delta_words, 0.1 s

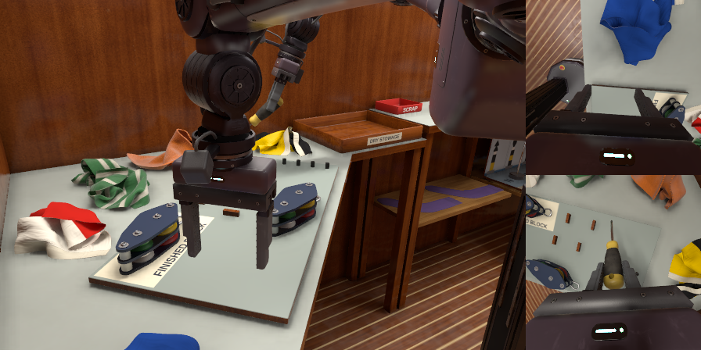R 21 212 1022, -37 92 -10, -8 7 99, 32. L -43 269 420, 0 100 0, -96 0 28, 79. Base. Camera 416, 0 37 93, 100 0 0

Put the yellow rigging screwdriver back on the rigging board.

R left 10 down 27 away 22 tipnear 4 ccw 19 tipleft 10 close 32 L right 1 away 1 B500500500
